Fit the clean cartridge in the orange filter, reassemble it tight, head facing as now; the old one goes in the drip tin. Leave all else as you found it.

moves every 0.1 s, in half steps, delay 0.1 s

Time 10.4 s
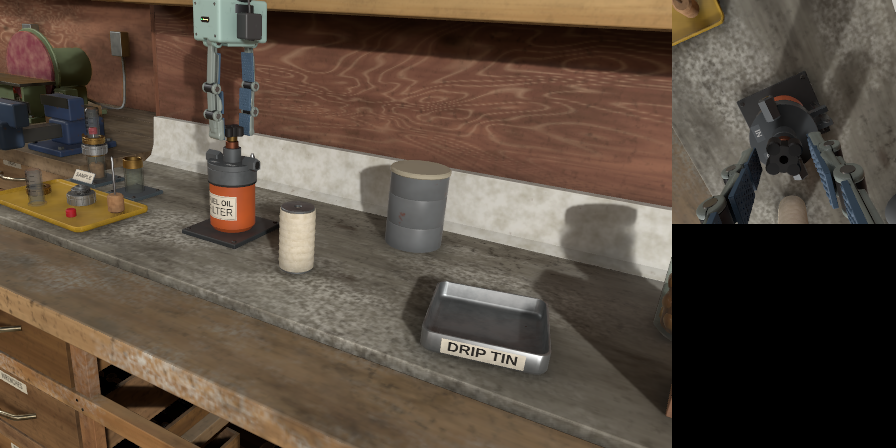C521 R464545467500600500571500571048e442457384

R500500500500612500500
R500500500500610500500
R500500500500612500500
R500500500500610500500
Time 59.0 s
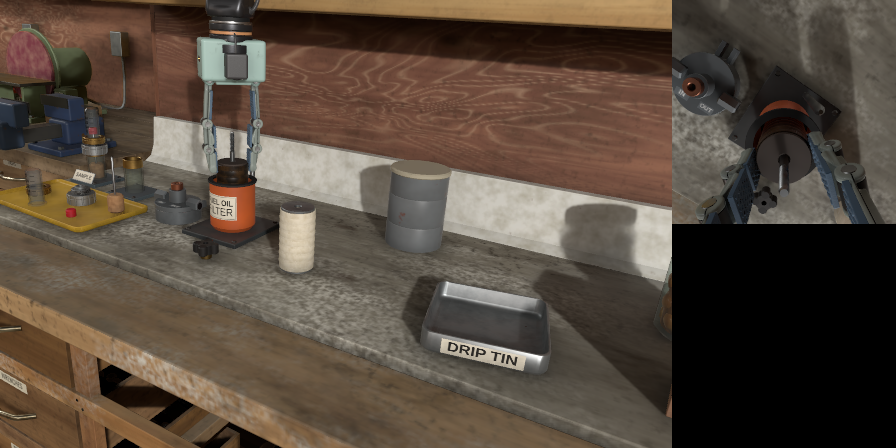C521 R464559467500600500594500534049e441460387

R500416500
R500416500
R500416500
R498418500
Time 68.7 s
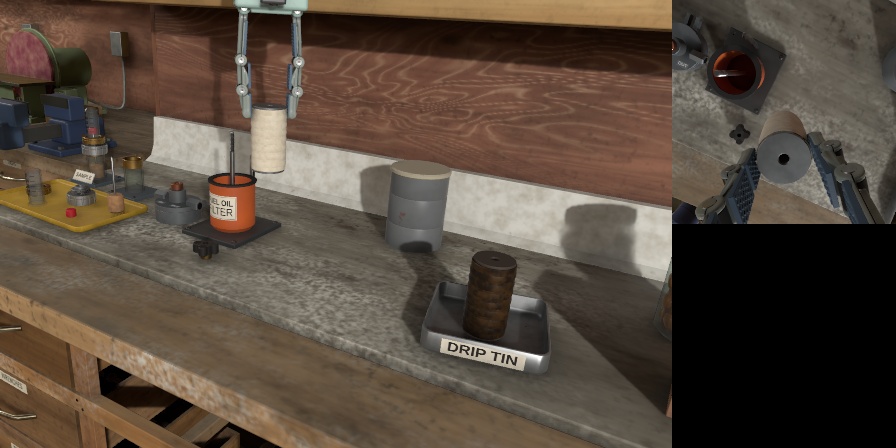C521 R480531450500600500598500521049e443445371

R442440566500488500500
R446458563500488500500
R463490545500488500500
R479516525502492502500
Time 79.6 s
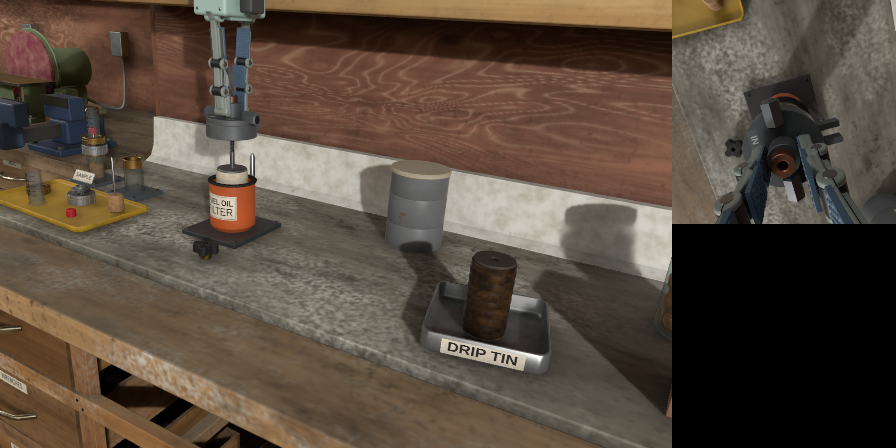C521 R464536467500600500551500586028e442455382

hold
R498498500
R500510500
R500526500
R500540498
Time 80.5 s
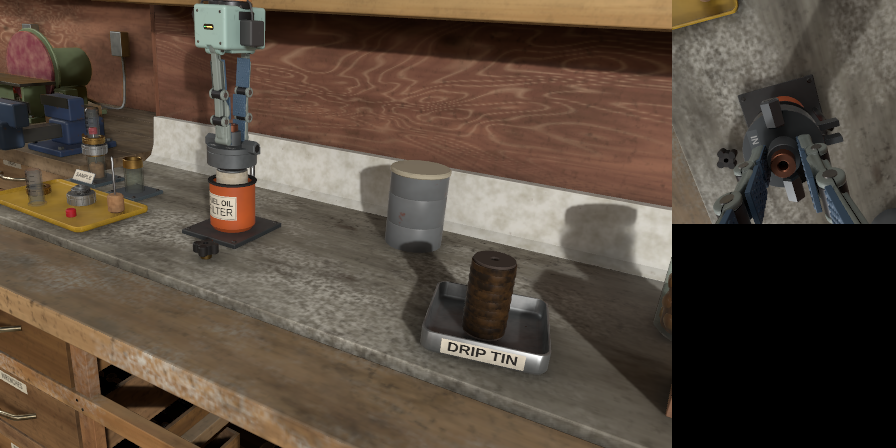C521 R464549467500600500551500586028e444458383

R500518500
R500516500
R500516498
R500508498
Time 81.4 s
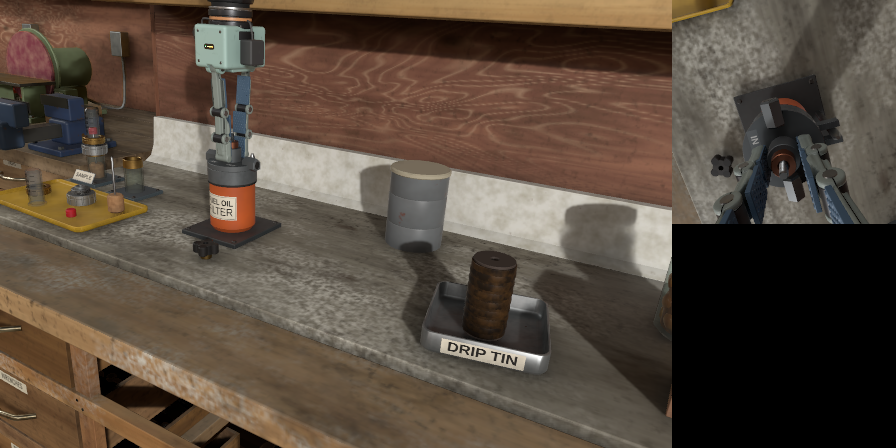C521 R464554467500600500551500586028e445460385

R500502500
hold
hold
R500486500
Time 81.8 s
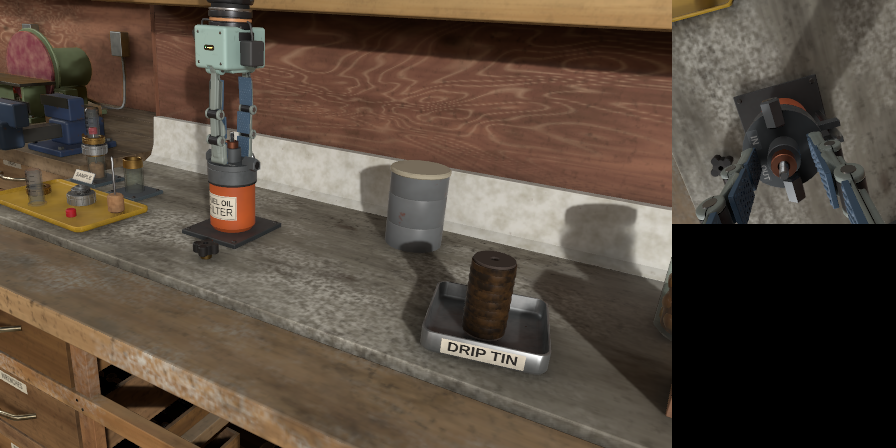C521 R464555467500600500551500586048e445460385

R500462500
R500438498500502500500
R499420496500504500500
R496426480500508500507
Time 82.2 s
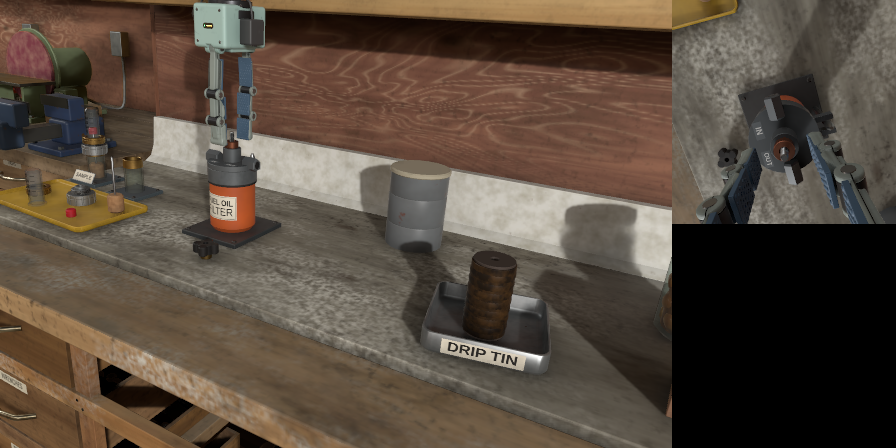C521 R464547467500600500551500586048e444458383

R490448455500512500500
R489478429500516500500
R487504413498516500500
R486534415498516500500
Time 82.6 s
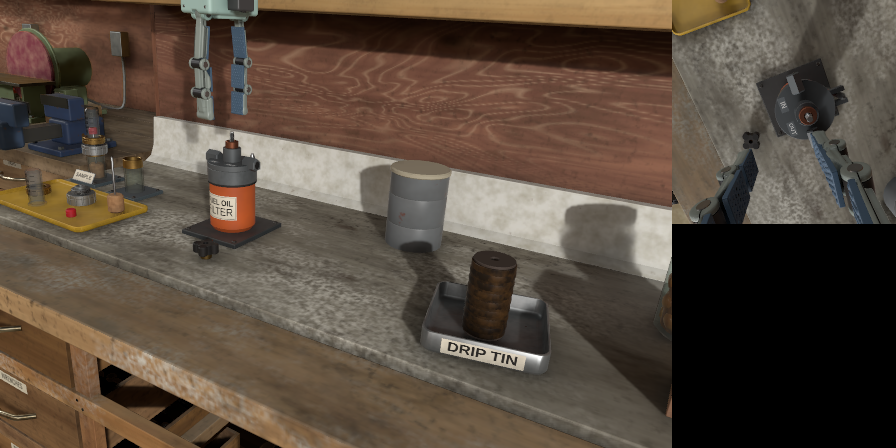C521 R462536456501600501559499580055e441446374

R489564429498518500500
R491584447498520502500
R494596462498520502500
R497602476500518500500
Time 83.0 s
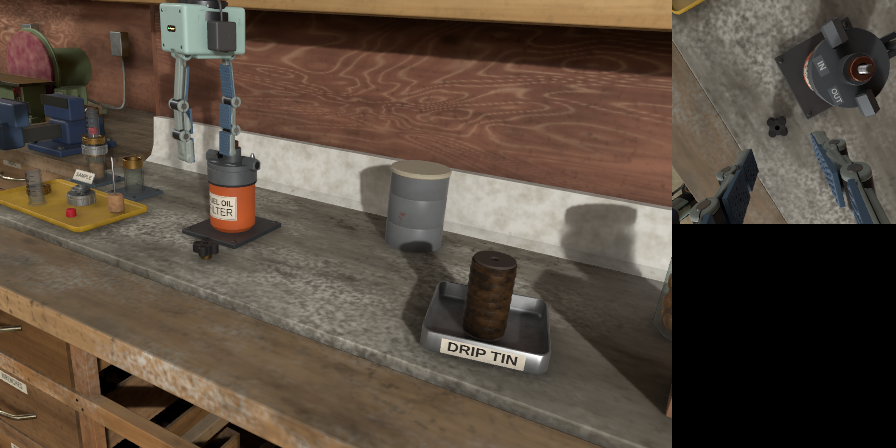C521 R460548442500600500569500573055e439439366

R497604486500516500500
R496594493500514500500
R499574496500512500500
R500546498
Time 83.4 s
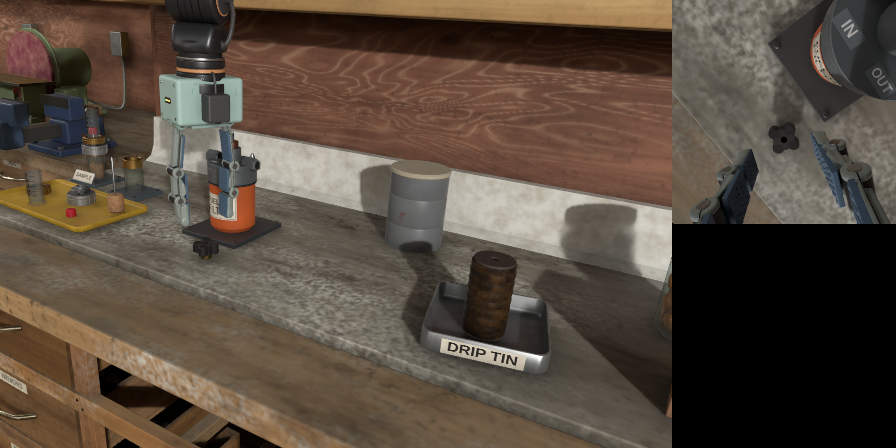C521 R459572438500600500578500562055e442445372

R500520500500502500500
hold
hold
hold
R500516500500498500500
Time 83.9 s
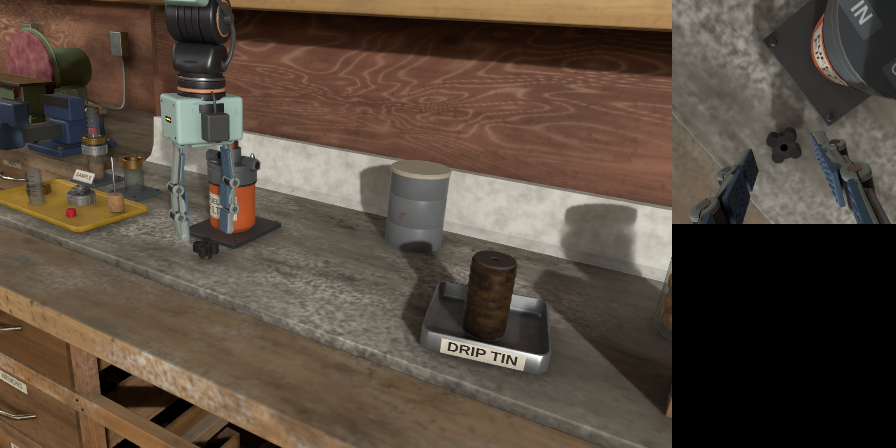C521 R459577438500600500579500561055e444448374

R500530500500496500500
R500536500500496500500
R500528500
R500518500
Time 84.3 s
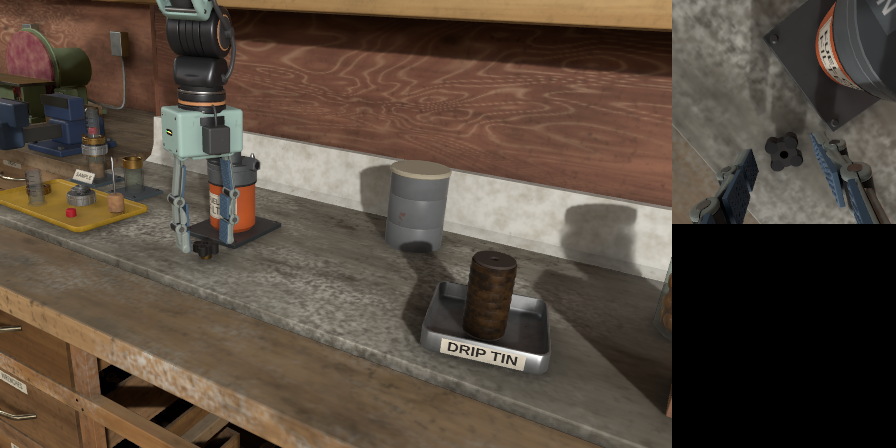C521 R459582439500600500578500562055e445451376

hold
hold
hold
R500498500500500500460
R500500500500500500460
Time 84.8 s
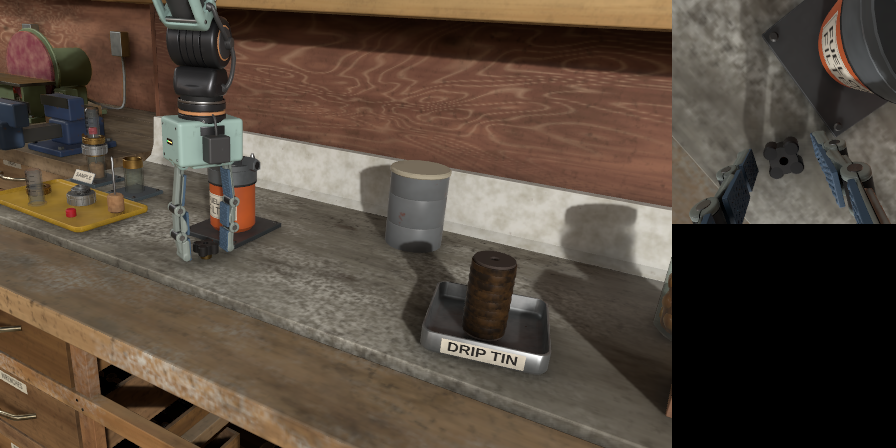C521 R459584439500600500578500563055e445452377

R500500500500500500460
R500500500500500500460
R500500500500500500469
hold
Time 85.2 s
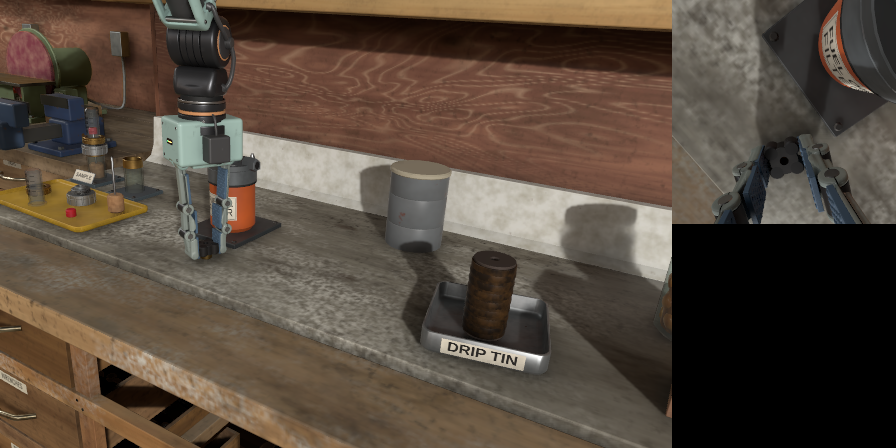C521 R459584439500600500578500563030e445452377

hold
hold
hold
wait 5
R500476500500490500500
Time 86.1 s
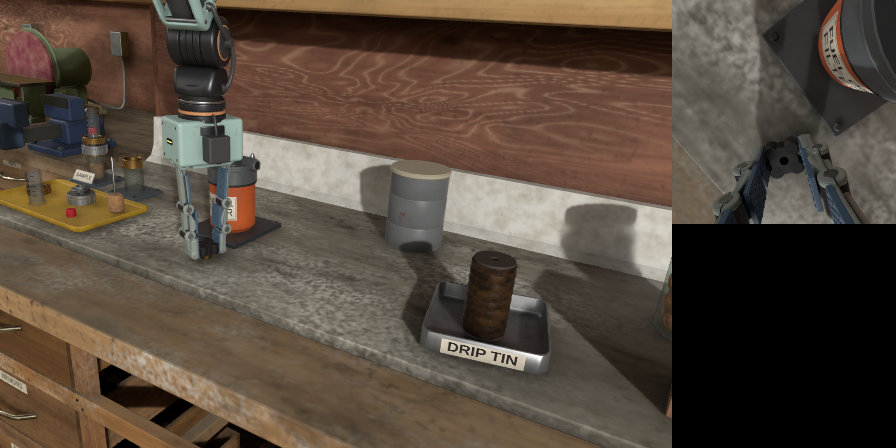C521 R459584439500600500578500563030e445452377

R500446500500478500500
R500416502500462500500
R501400506500446500500
R503394514498438500500
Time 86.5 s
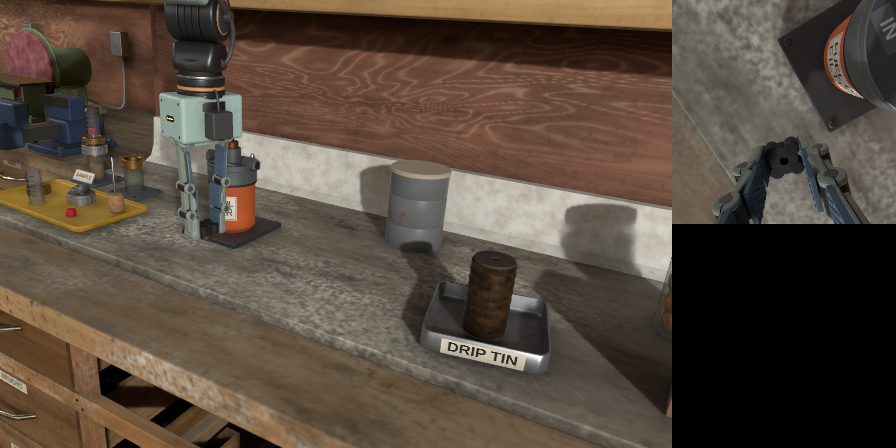C521 R459573439500600501567500575030e445447372

R505394522498434500500
R507400531500432500500
R508406545500432500500
R510422565500434500500
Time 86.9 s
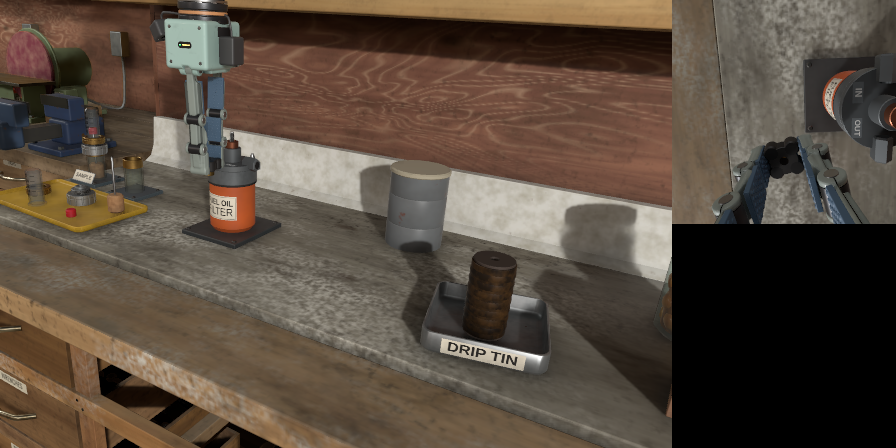C521 R460553442500600500530500596030e445442365

R514440583500436500500
R515464587500436500500
R511484581500434500500
R508512558500444500500
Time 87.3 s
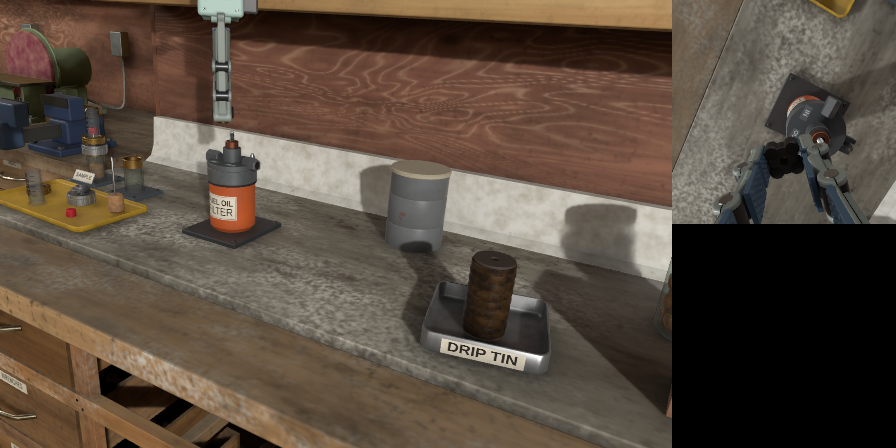C521 R463536459500600500474500597030e448451374

R505530532502460500500
R503524512502478500500
hold
R498502500
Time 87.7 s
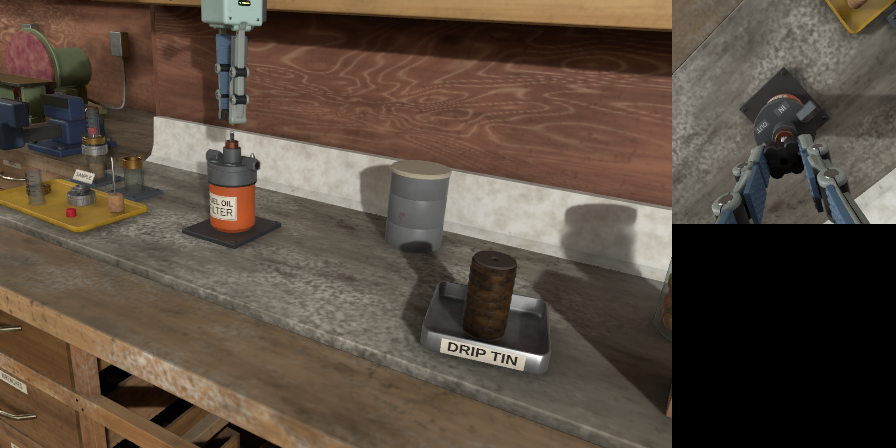C521 R464540467500600500445500584030e449459381

hold
hold
hold
R500504500
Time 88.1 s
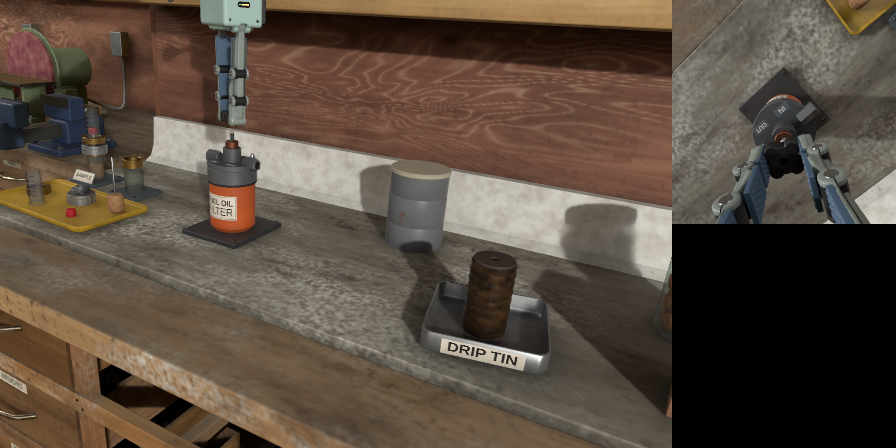C521 R464540467500600500445500584030e449459381

R500510500
R500514500
R500516500
R502518500
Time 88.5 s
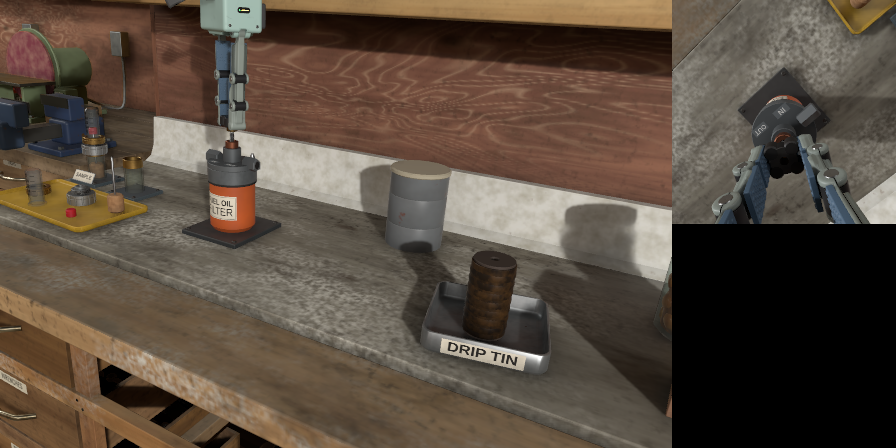C521 R464542467500600500445500584030e450460381

R502516500
R500510500
hold
hold
R502506502500532500500
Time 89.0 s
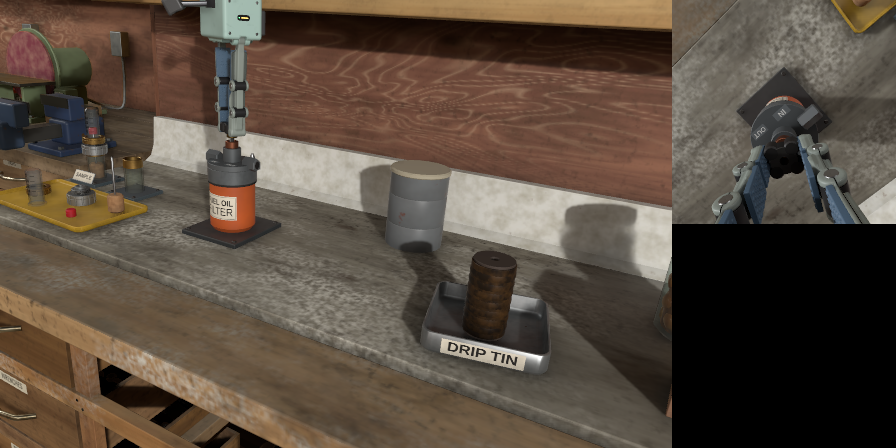C521 R464544467500600500445500584030e450460381

R502506502500568500500
R502506502500592500500
R502506502500606500500
R502506500500612500500
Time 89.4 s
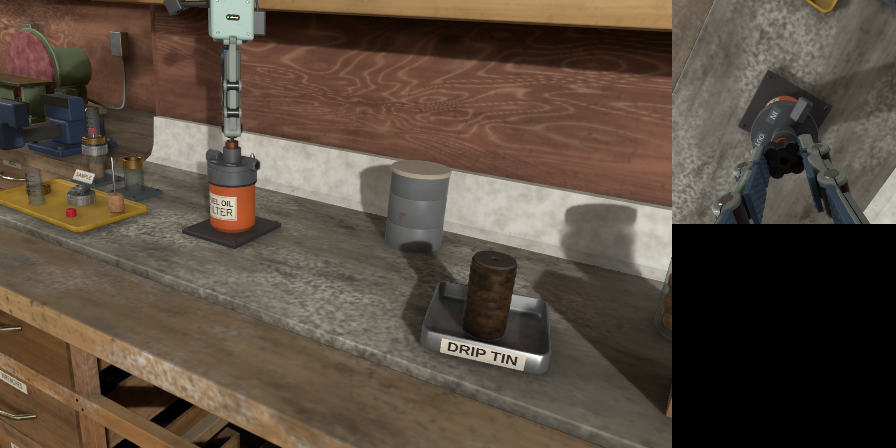C521 R464544467500600500484500599030e448459382

R502506500500612500500
R502506500500612498500
R502506500500614498500
R502506500500612500500
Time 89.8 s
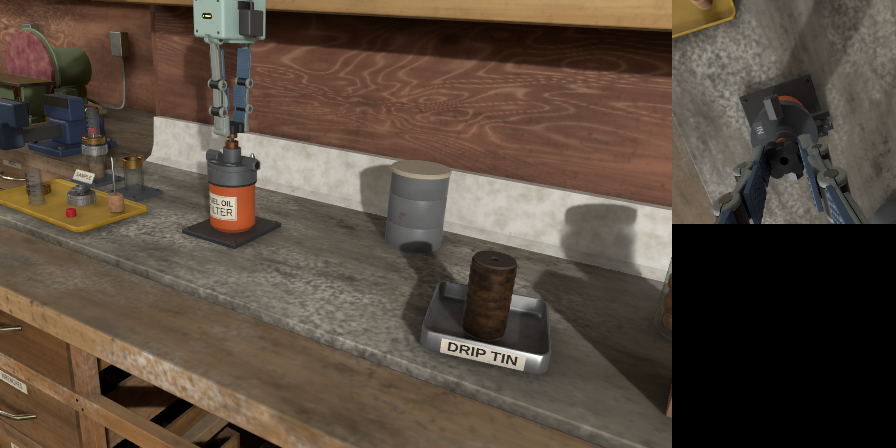C521 R464544467500600500554500584030e443458383

R502506500500612498500
R502506500500612498500
R500506500500612500500
R500506500500612498500
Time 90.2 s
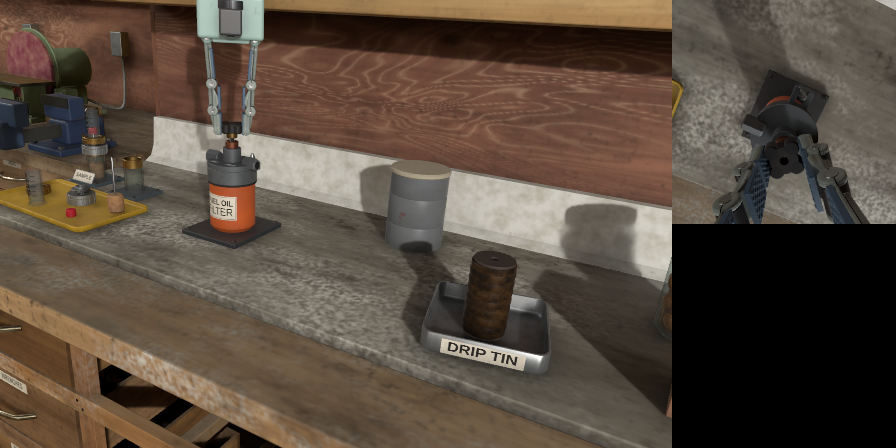C521 R464544467500600500600500506030e439456385

R500506500498612498500
R500506500500614500500
R500506500500612500500
R500506500498612500500
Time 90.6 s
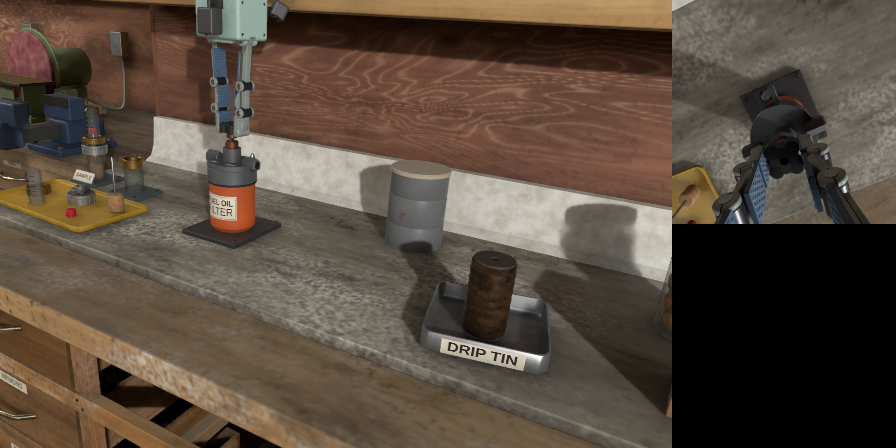C521 R464544467500600501571501430030e435456386

R500506500498612500500
R498504500498612500500
R498504500498614500500
R498504500500614500500
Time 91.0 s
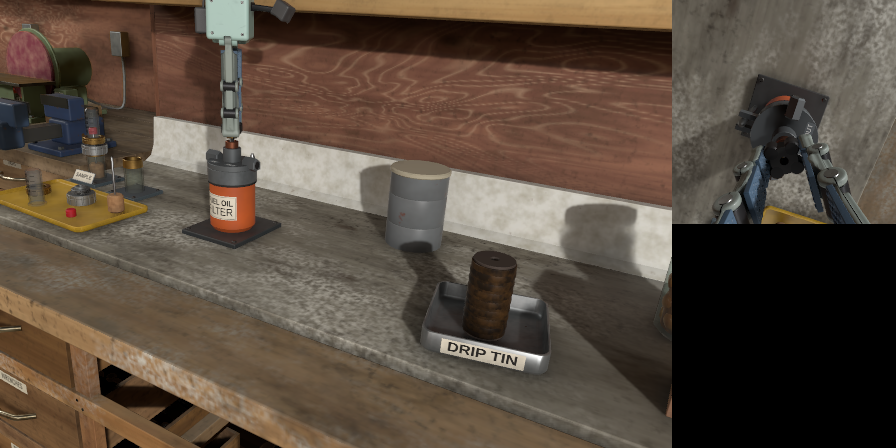C521 R465544467500600501495501400030e430456388

R498504500500608500500
R498504502498598500500
R500504502500582500500
R500504502500548500500
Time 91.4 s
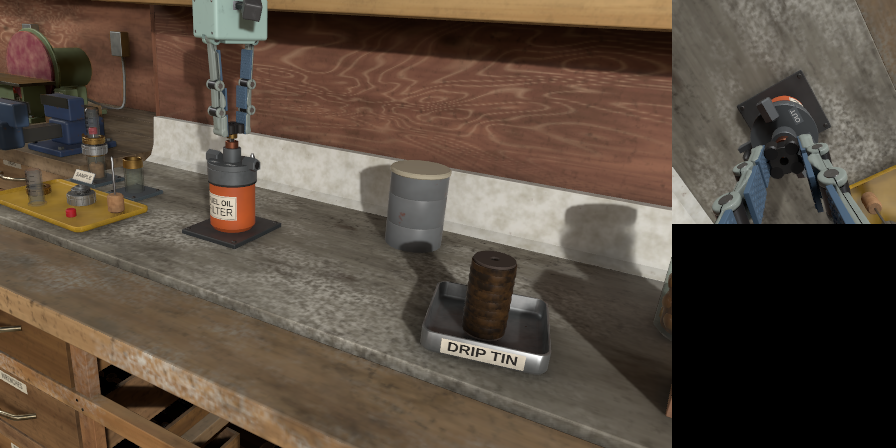C521 R464544467500600500425501434030e426456390

hold
R500504502500502500500
hold
R500504502500500500518
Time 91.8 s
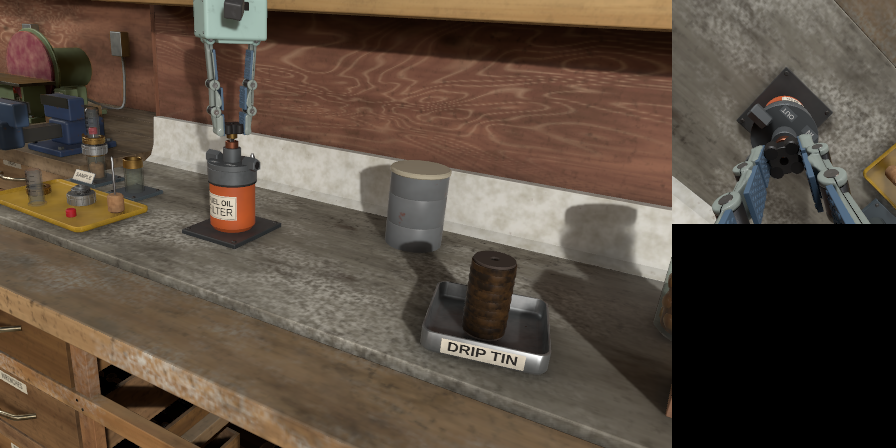C521 R464544467501600500413501451030e425456390

R500504502500496500500
R500504502500488500500
R500500500500466500500
R500498500500440500500
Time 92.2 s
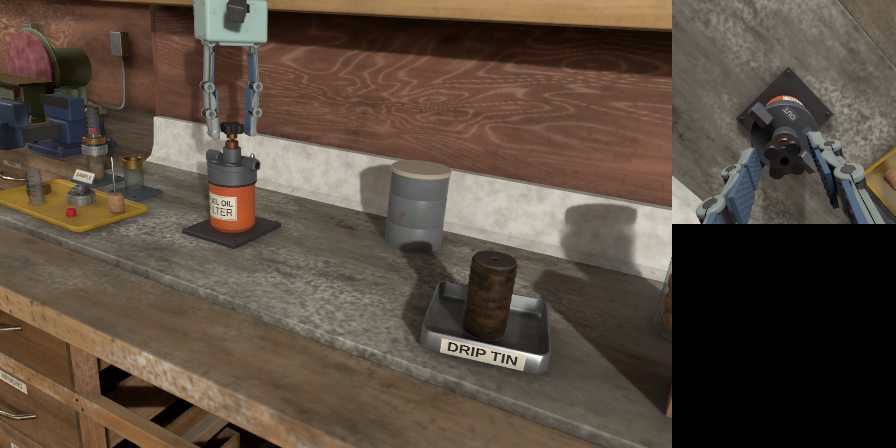C521 R464545467500600500416501446048e425456390

R500498500500414500500
R500500500500396500500
R500500500498390500500
R500500500498390500500
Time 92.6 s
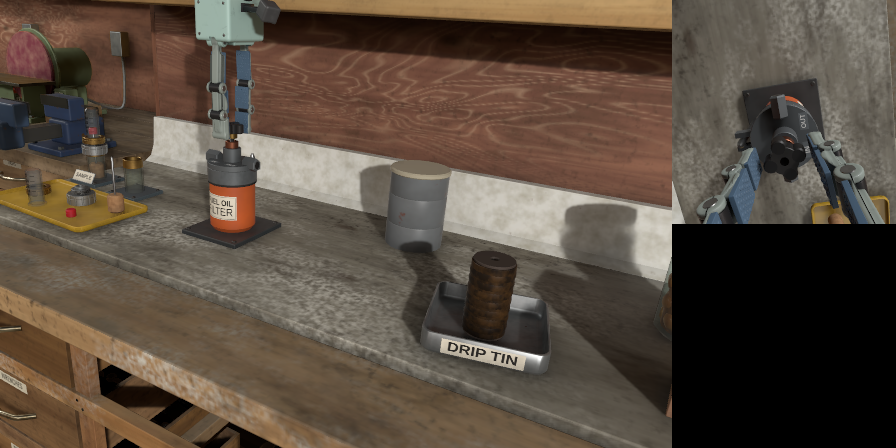C521 R464545467501600500468500405048e428456389

R500500500500388502500
R500500500500390502500
R500500500500390500500
R498500500500390500500
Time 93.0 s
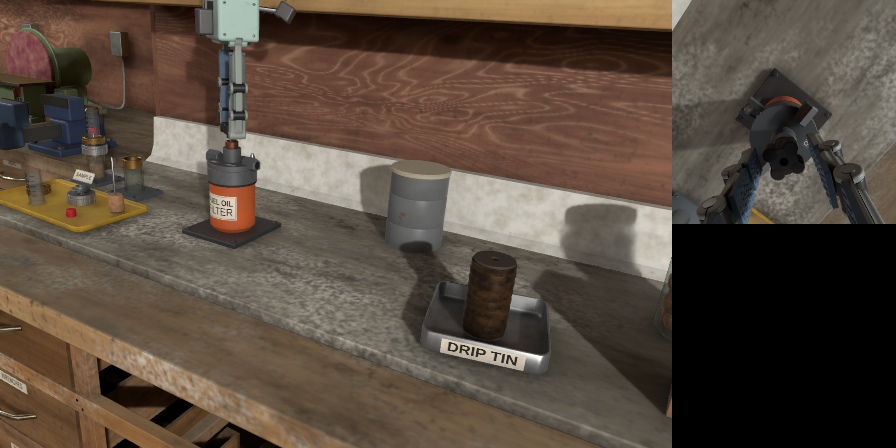C521 R464545467500600500549500413048e433456387

R500500500500390500500
R500500500500390500500
R500500500500390500500
R500500500500388500500
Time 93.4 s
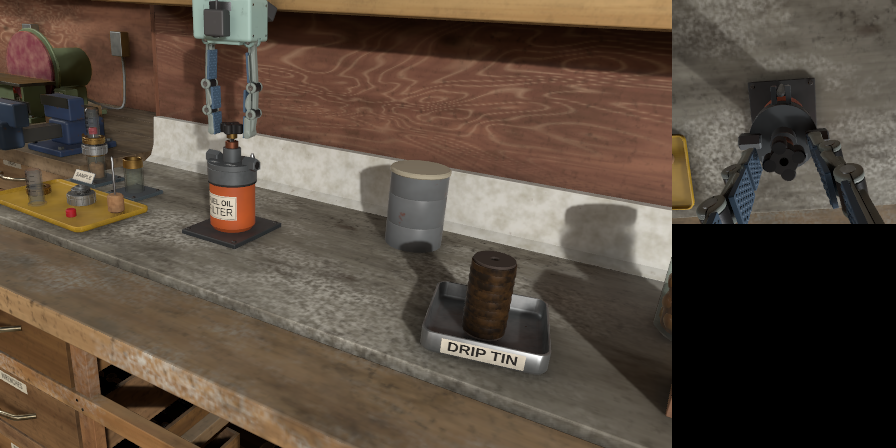C521 R464545467500600500595500468048e437456385

R500500500498388500500
R500500500498390500500
R500498500500390500500
R500500500500390500500
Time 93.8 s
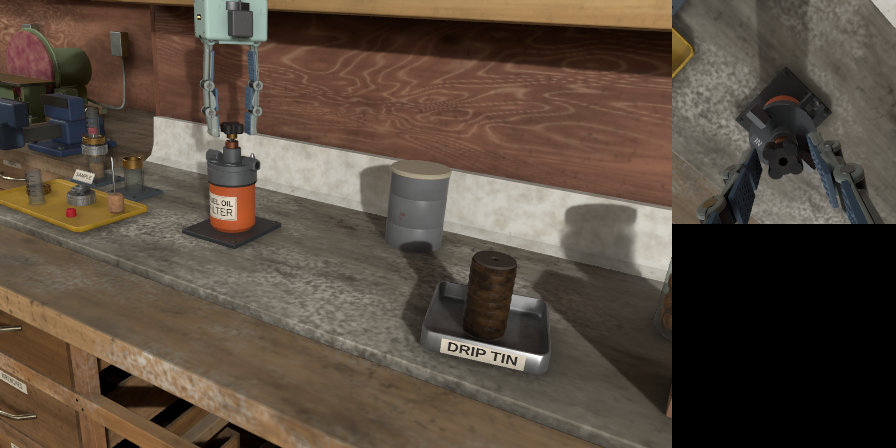C521 R464545467500600500581500558048e441457384

R500500500500390500500
R500500500500388500500
R500500500500388500500
R500500500500392500500e525512495
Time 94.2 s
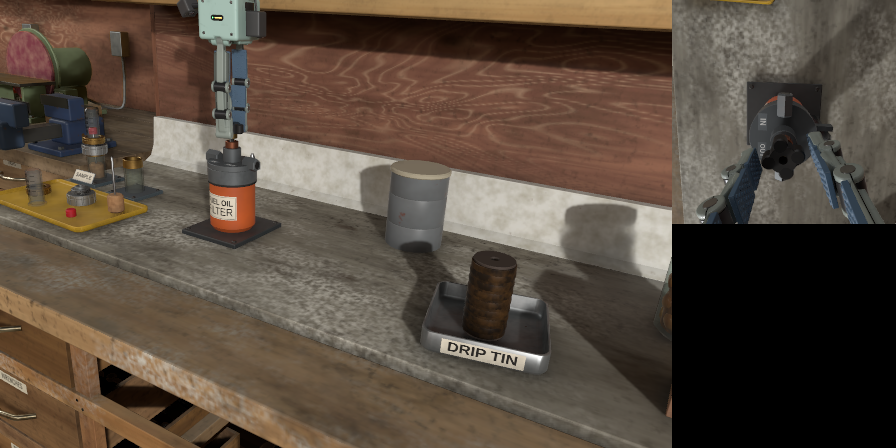C521 R464545467500600500511500599048e446458382

R500500500500408500500
R500500500500426500500
R500498500500458500500
hold
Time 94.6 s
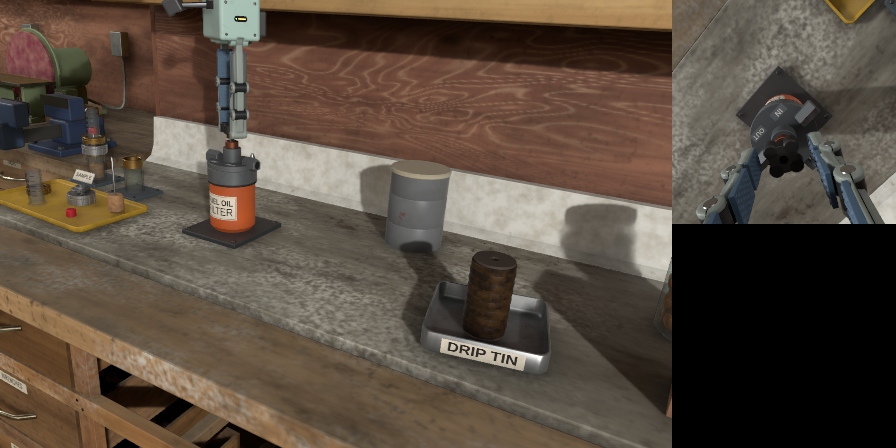C521 R464544467500600500451500587048e450460381

R500500500
hold
R500500500500500500460
R500500500500504500460
R500500500500512500460
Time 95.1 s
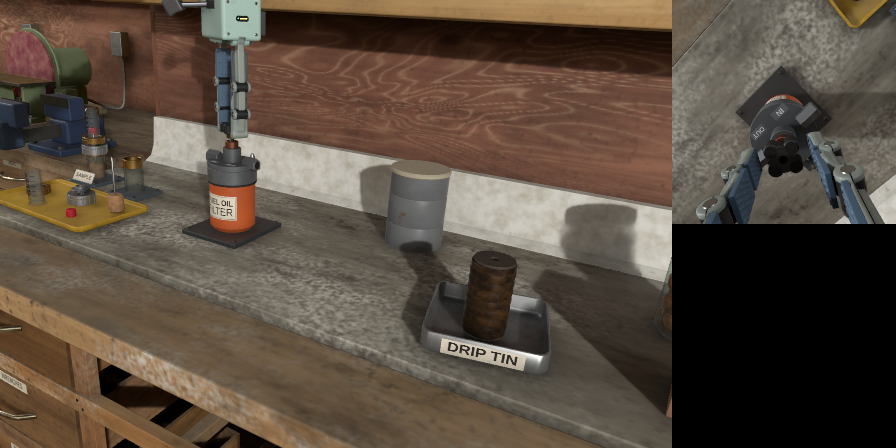C521 R464544467500600500449500586047e450460381

R500500500500534500462
R500500500500560500500
R500500500500586500500
R500500500500602500500
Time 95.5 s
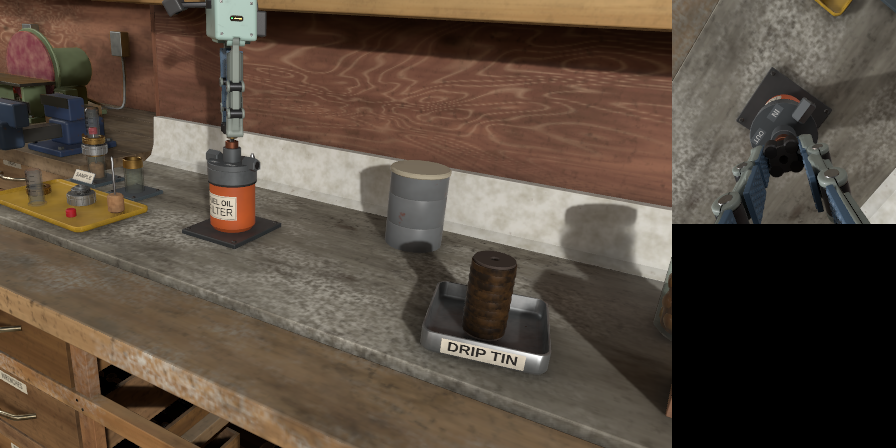C521 R464544467500600500472500596030e449459381

R500500502500610500500
R500500502500610500500
R500500502500610500500
R500500502500612500500
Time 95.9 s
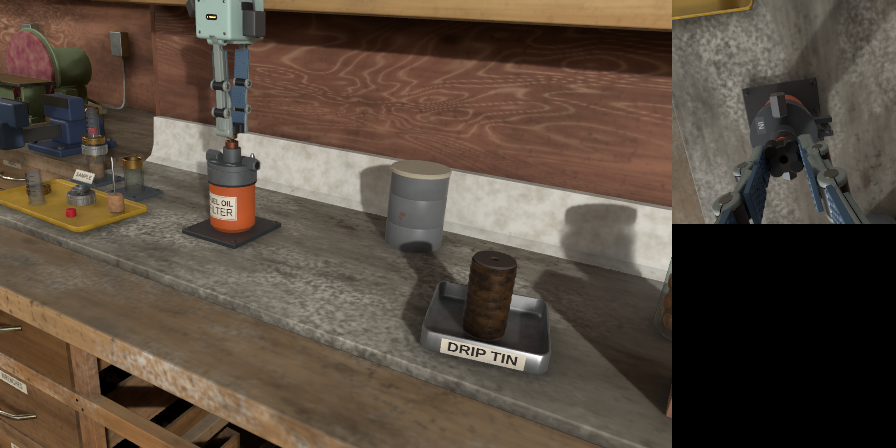C521 R464544467500600500549500587030e445458383

R500500502500612500500
R500500502500610500500
R500500502500612500500
R500500502500610500500
